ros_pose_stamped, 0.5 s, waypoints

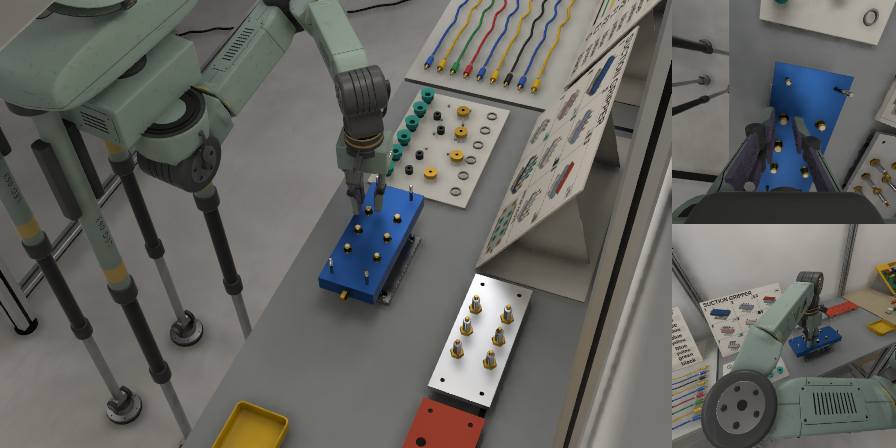R 538 114 950, 0 0 -100, 96 29 0, 22. Base. Camera 1073 -720 2029, -39 53 -75, 85 52 -8
pose: {position: {x: 0.5378, y: 0.1136, z: 0.9502}, orientation: {x: 0.596, y: 0.803, z: 0.000, w: 0.001}}
gripper: {position: 0.0224}
base: {forward: 0.0000, left: 0.0000, turn_left: 0.000}

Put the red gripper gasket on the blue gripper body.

pose: {position: {x: 0.5899, y: 0.0516, z: 0.9870}, orientation: {x: 0.611, y: 0.792, z: 0.000, w: 0.002}}
gripper: {position: 0.0838}
base: {forward: -0.0001, left: 0.0001, turn_left: 0.000}
